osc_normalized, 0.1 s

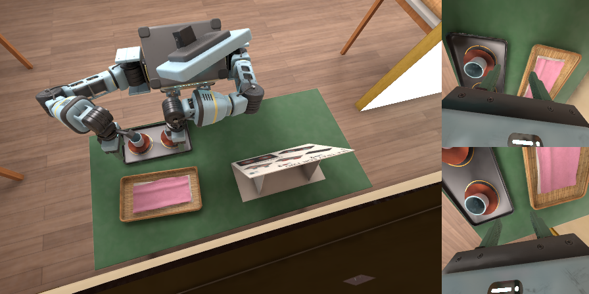R 456 -337 165, 11 -2 -99, 99 -7 11, 60. L 469 -88 164, 10 -1 -100, 99 -7 10, 60. Base. Camera 878 -47 999, -38 13 -91, 23 97 4

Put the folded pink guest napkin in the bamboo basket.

done
